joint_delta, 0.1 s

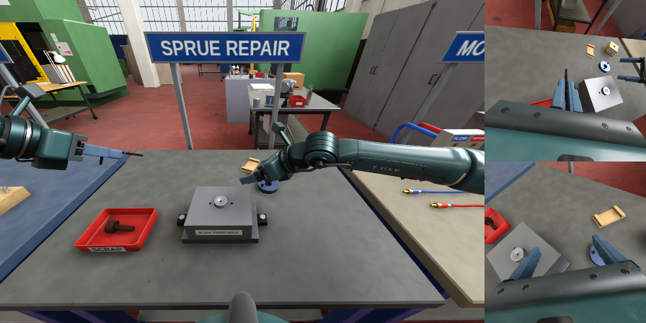R joints 94 45 -94 114 -110 42 29, 509 -39 138, 49 58 -65, 77 -64 1, 100. L joints 105 91 -83 126 -83 57 17, 443 305 241, 67 -40 -63, -40 -91 14, 4. Torso joints 376. Base. Head 0 34. Camera 118 0 442, 82 0 -57, 0 -100 0

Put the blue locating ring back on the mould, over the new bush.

R479527492437568461382500 L499500499500500499499496 B500500500 E501500
